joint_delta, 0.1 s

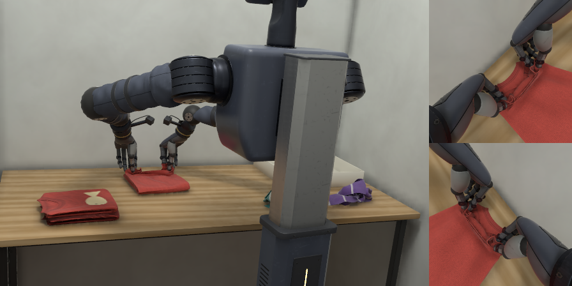R joints 60 -2 -66 45 48 -57 26, 647 64 46, -21 8 -97, 92 35 -17, 0, tips 15 38 125, 22 53 126, 4 53 126, -12 47 121, -28 49 109. L joints 68 34 -87 62 84 -45 7, 652 194 47, -21 -8 -97, -91 38 17, 0, tips 15 -37 125, 21 -50 126, 5 -51 125, -13 -47 122, -28 -49 110. Torso joints 730. Base. Camera -1074 692 610, 88 -41 -24, -41 -91 7

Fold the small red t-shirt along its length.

R509496478482521515499499t501517494i498491497m501496498r500500500l500501500 L496494502487504503490500t501484495i499508497m500503498r500500500l500500500 B500500500
